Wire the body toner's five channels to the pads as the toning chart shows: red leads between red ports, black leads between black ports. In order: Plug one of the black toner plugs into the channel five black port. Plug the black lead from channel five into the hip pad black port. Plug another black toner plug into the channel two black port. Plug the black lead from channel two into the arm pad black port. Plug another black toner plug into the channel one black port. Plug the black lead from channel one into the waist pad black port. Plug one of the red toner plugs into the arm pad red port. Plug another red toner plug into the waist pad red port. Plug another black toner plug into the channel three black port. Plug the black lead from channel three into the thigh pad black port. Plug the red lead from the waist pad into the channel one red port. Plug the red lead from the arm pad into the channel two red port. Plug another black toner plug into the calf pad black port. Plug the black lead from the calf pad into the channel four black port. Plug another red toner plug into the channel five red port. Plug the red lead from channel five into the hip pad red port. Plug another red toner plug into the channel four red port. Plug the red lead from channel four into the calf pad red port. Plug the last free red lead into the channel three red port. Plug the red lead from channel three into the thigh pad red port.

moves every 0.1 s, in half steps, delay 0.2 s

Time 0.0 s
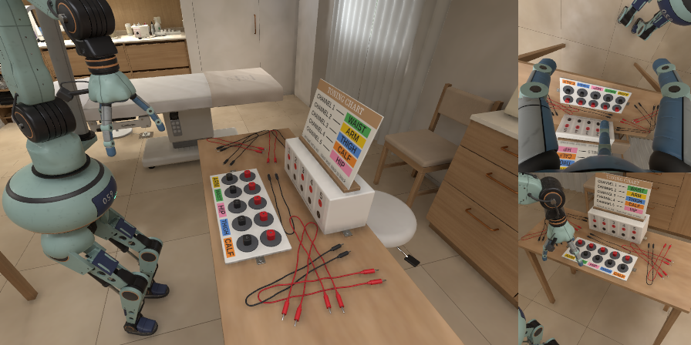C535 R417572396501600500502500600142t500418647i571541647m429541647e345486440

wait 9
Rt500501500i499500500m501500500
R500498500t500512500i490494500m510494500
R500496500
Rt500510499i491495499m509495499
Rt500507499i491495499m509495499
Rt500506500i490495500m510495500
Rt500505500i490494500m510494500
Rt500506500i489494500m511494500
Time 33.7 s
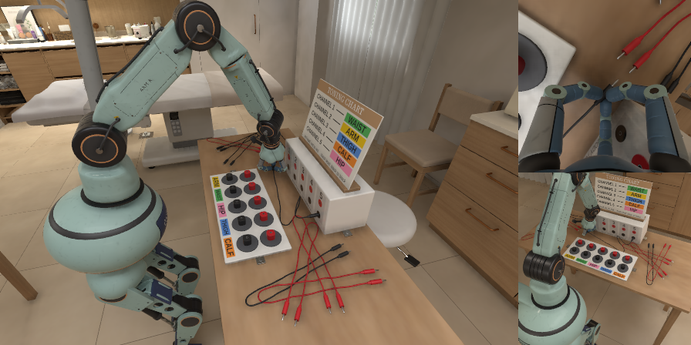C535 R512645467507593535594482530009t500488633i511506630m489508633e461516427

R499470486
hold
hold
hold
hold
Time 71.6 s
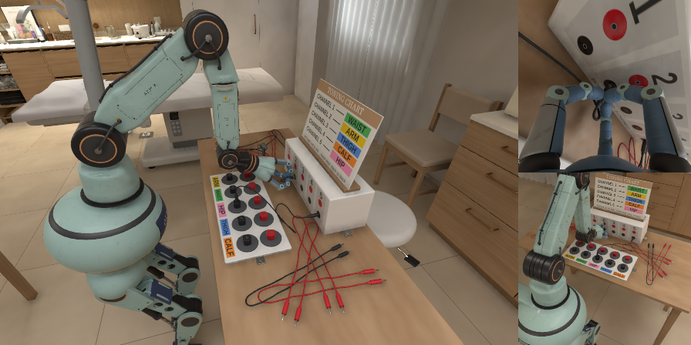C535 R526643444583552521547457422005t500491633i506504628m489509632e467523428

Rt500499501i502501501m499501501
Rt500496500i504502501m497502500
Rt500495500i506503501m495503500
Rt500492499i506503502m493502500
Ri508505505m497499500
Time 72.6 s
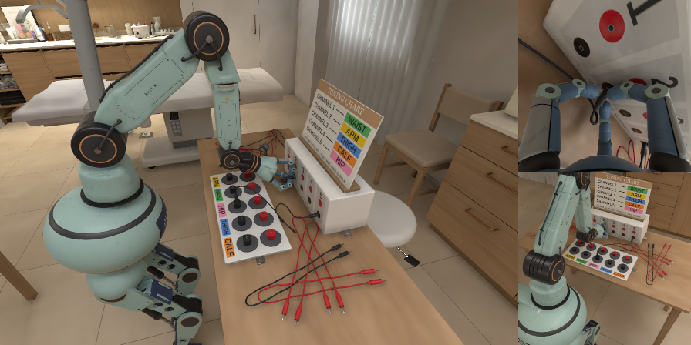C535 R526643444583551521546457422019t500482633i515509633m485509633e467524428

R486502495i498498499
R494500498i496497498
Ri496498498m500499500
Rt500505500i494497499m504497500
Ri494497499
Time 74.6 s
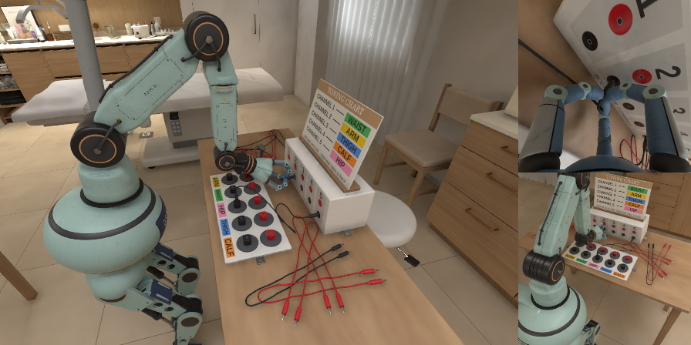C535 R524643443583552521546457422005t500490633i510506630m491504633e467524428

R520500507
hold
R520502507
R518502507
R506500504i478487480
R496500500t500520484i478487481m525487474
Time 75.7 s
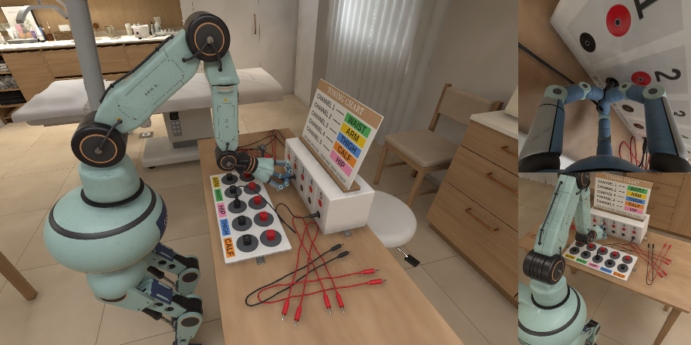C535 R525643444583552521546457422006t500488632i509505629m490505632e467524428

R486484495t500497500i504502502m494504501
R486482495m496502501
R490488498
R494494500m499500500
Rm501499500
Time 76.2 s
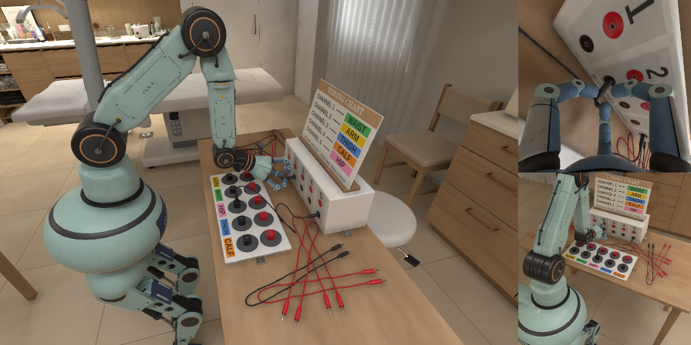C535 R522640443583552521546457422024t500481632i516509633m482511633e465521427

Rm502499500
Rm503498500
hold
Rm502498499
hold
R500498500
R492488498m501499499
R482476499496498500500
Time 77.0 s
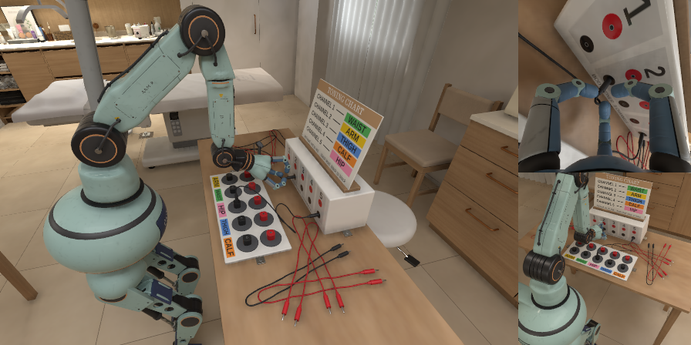C535 R522640443583552521546457422022t500481632i516509633m484509633e465521427

R477462515482482497500
R477450535466464497500
R476456543460456499500m500501500
R474468543458456500500
R472478543458454500500
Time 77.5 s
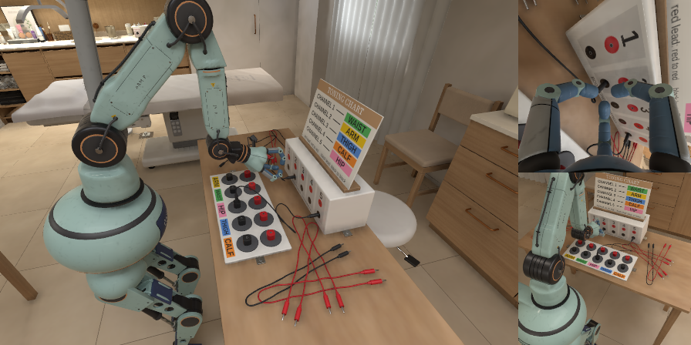C535 R516630449578556528560442445021t500481632i516509633m485509632e454509425

R472484541458454500500
R473490539460454501500
R471494539460452503500
R471498537462452503500
R471498535462452503500
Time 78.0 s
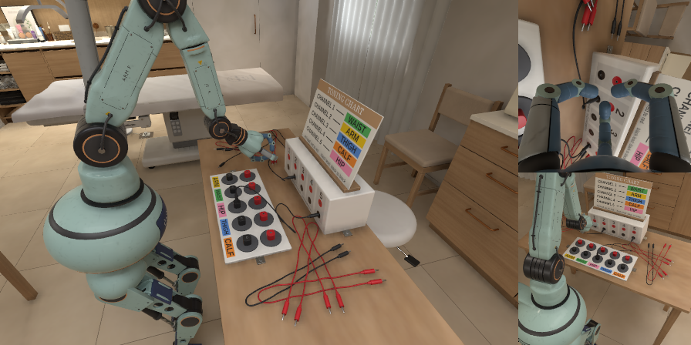C535 R508626461564569534573431502021t500481632i516509633m485509632e443501425

R471500533464452503500
R469500535464450503500
R469500533464448503500
R467500531466448505500
R467500529468448505500
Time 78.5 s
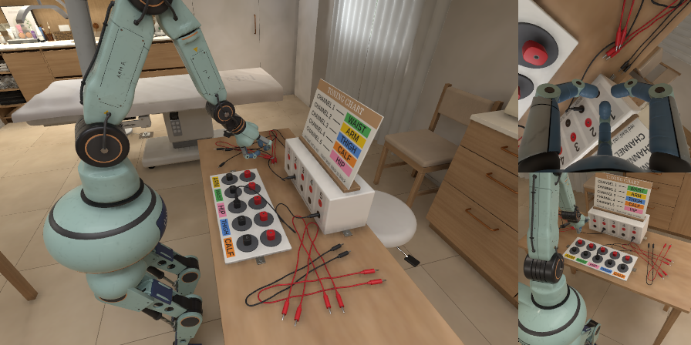C535 R499626470547582533559443557021t500481632i516509633m485509632e437498426

R471498527470448505500
R475498523476456505500
R477500519482464505500
R477500519484466505500
R475500519484458507500
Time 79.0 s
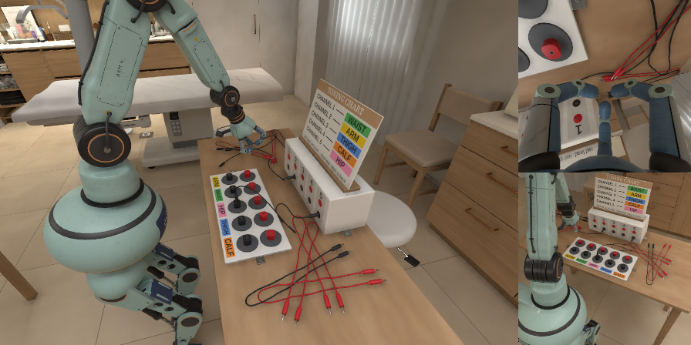C535 R491626477530592527529464589021t500481632i516509633m485509632e434497427

R471500521480450509500
R469498523478446509500
R469498521480444509500
R469500521482442511500
R469500519481442513500
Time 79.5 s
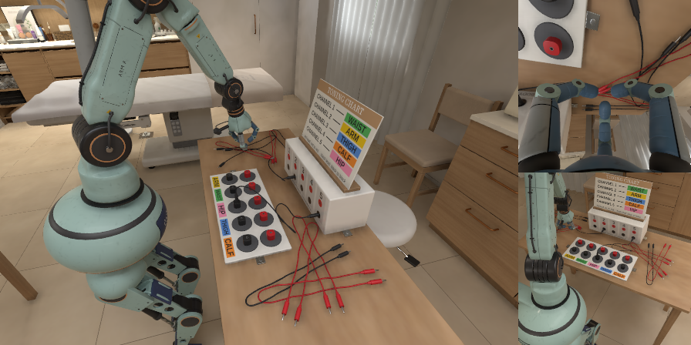C535 R483626482514597520491481598021t500481632i516509633m485510632e435499431

R469502519481444513500
R469504517483442515500
R471506517483442515500
R471512515485444515500
R469520515485444515500
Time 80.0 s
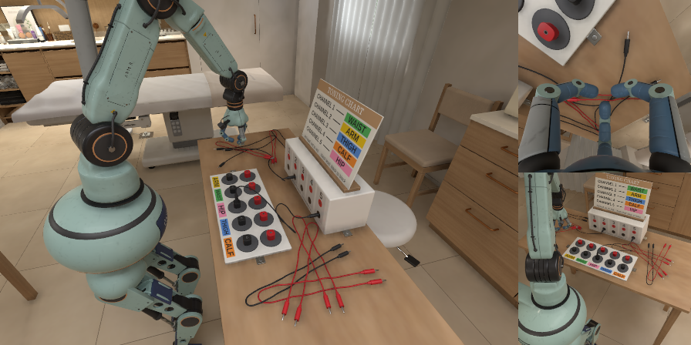C535 R474627486494600505441492581021t500481632i516509633m485510632e438503439

R469526515485444517500
R469534515485442517500
R471540513487444518500
R474540511487450516500
R478538509489460514500
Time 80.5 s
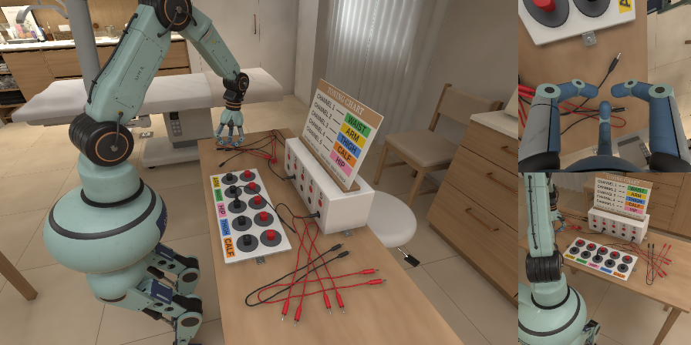C535 R465634490481597483409489540021t500481632i516509633m485510632e441513452

R486526505494474510500
R492516502498486506500
R496506502500494502500
R500502502500498500500
R500500500
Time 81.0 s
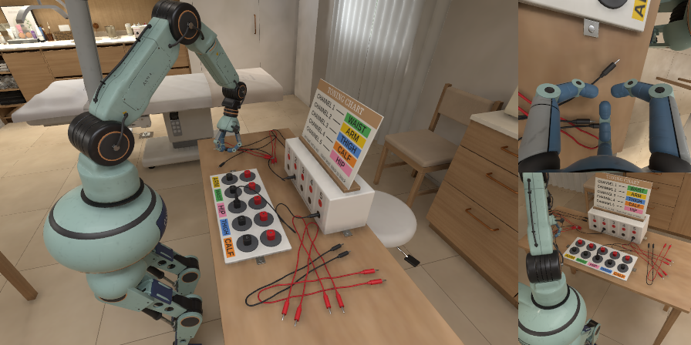C535 R461641491478593471403482514021t500481632i516509633m485510632e443519459

hold
hold
R497510486
R493524470500502500500
R493530466
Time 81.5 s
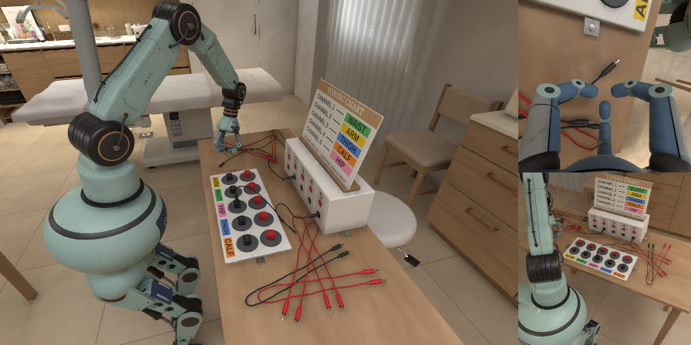C535 R460642490479593471403482514021t500481632i516509633m485510632e443519458

R493532470500502500500
R495532478500502500500
R497528486
R498524492
R498518498
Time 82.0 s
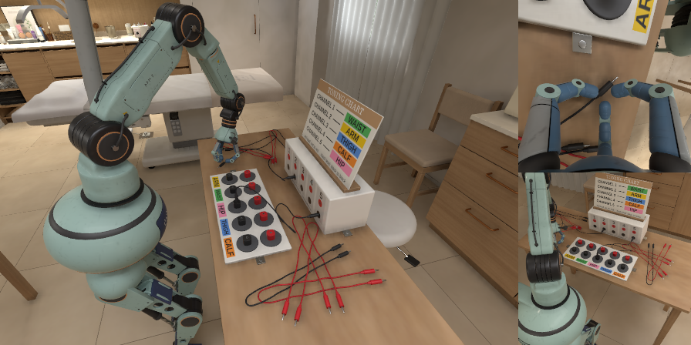C535 R459651483478593472403482515021t500481632i516509633m485510632e445521458

R498512500
R500508500i499500501
Rt500500501
hold
Rt500501501m501498501
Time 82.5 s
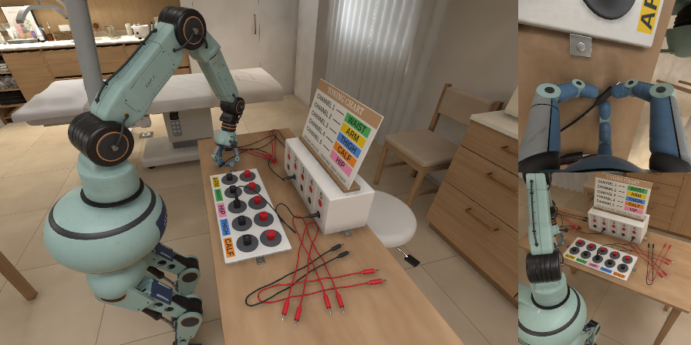C535 R459653482478593471403482515021t500482632i517509631m485510632e446523459

Rt500504501i496499502m503497501
Rm504497500
Rt500504500i496499501m499500500
Rt500505500i496499501
Ri496499501
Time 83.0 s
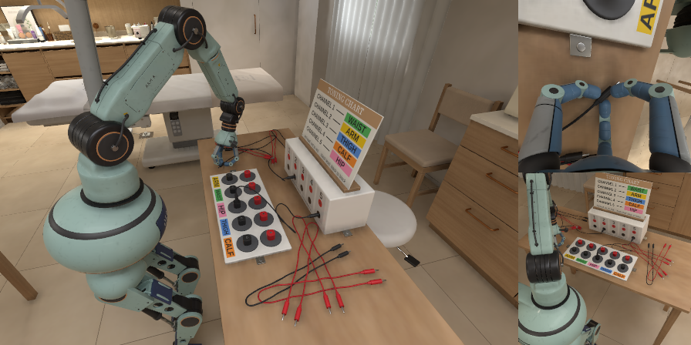C535 R459652482478593471403482515016t500487633i516508632m486509633e446522459

Rt500504500i500501501
Rt500500499i499501500m501499499
Rt500502498i496499499m504497498
Rt500503497i494497498m506495497
Rm505496497
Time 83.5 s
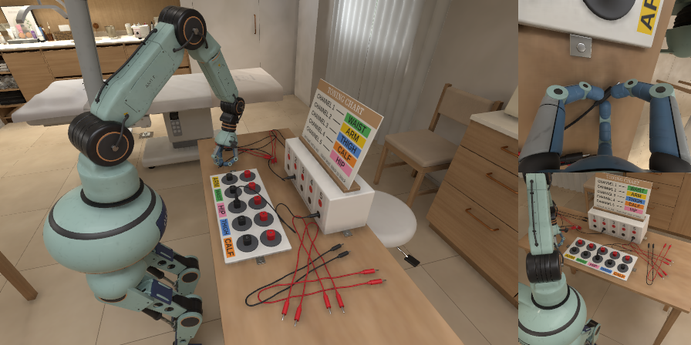C535 R459653482478593471403482515014t500490632i516509630m487509632e446523459

R502498506t500504497
R506486510i497498500
R507470514i500500501
R509458516t500503498i502501502m502497498
R511452518
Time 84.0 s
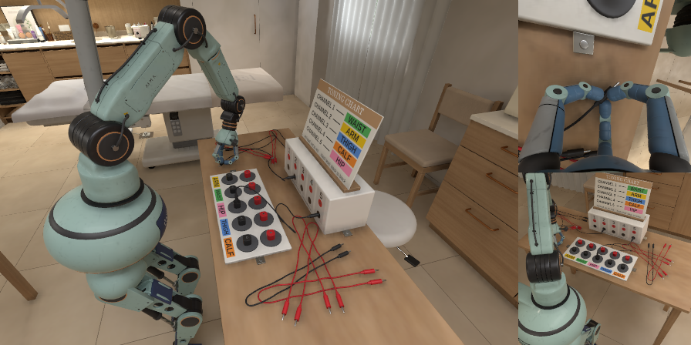C535 R460648485478593472403482515010t500490632i512506629m487508632e445521458

R511452518m502496498
R507464514
R504486506
hold
hold
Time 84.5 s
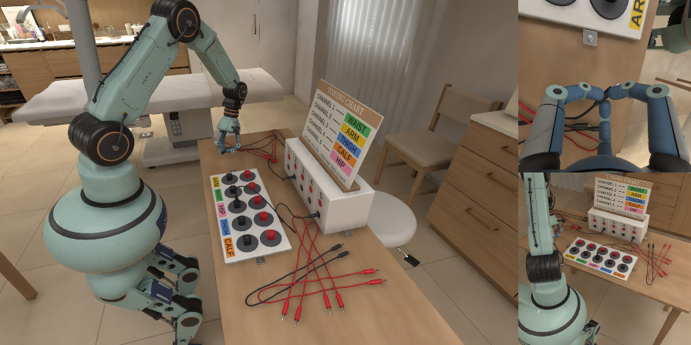C535 R462640488478593472403482515011t500490632i513507631m487508632e443518456

hold
hold
hold
hold
Ri502500501m501497499
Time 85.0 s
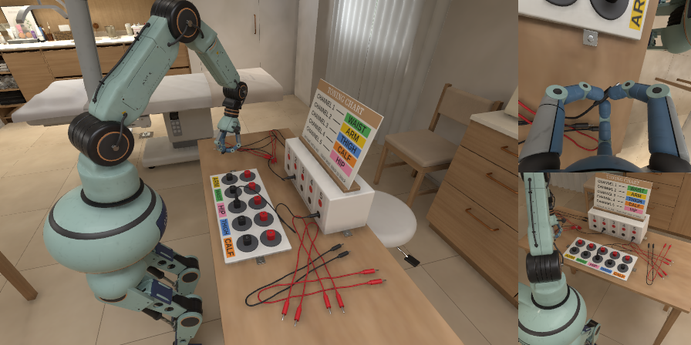C535 R462640488478593472403482515011t500490632i513507631m487508632e443518456

R508500496504492490500t500502498m501498499
R525504487515476475500i502500501m500498499
R535504481523464465500m501498499
R537502479525458465500t500503498i499499500m502497499
R535500481527456467500i498499499m503497498
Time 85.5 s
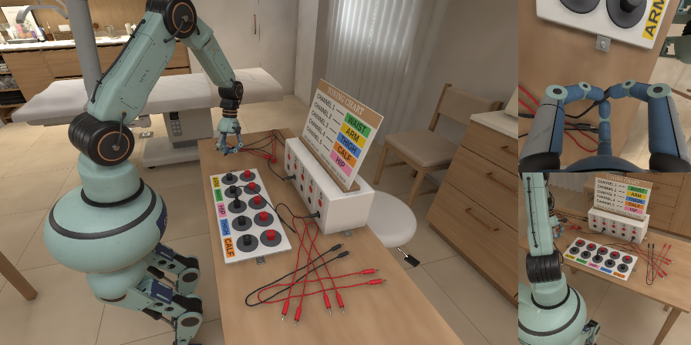C535 R467641486498598479400497498012t500490632i515507631m486508632e440512452

R533500479531456471500i497498499m504496498
R527496477533454477500t500504497i498498498m504496497
R519492475533456485500
R511490474528462493500t500505497i498499500m505495497
R505492478520474501500i499500501
